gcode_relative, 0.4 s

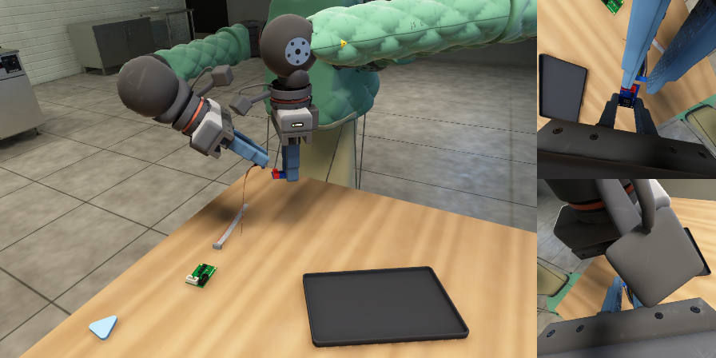R 807 329 182, -53 56 -64, 73 69 0, 16. L 774 371 151, 1 0 -100, -73 -69 0, 27. Camera 1236 660 456, -69 -51 -51, -57 82 -4

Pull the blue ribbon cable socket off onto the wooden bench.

T1 G91 G1 X-18.7 Y34.8 Z-63.2 A0.0 B0.0 C0.0 S0.0
T2 G91 G1 X15.5 Y73.7 Z-19.0 A0.1 B0.1 C-0.1 S17.7
